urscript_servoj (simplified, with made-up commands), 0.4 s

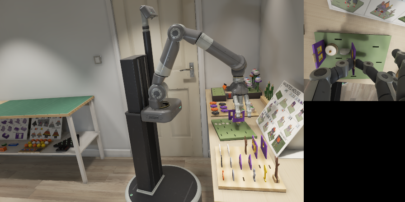R joints -12 18 -6 109 -20 61 60, 555 40 121, 2 -8 -100, 38 -92 8, 0, tips 0 -12 175, 30 94 177, 0 9 178, -30 95 176. Torso joints 659. Base. Camera 685 -1289 649, -45 84 -31, 89 43 -12
servoj([-0.2161, 0.3083, -0.1061, 1.9075, -0.3478, 1.0710, 1.0447])
rq_move(255)
set_thumb([0.000, -0.012, 0.175])
set_index([0.030, 0.094, 0.177])
set_middle([0.000, 0.009, 0.178])
set_ring([-0.030, 0.095, 0.176])
set_torso([0.659])
set_base([0.000, 0.000, 0.0000])

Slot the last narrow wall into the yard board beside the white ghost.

servoj([-0.2134, 0.3168, -0.1052, 1.9225, -0.3310, 1.0334, 1.0524])
set_thumb([0.000, -0.001, 0.170])
set_middle([0.000, -0.010, 0.168])
set_ring([-0.030, 0.095, 0.177])
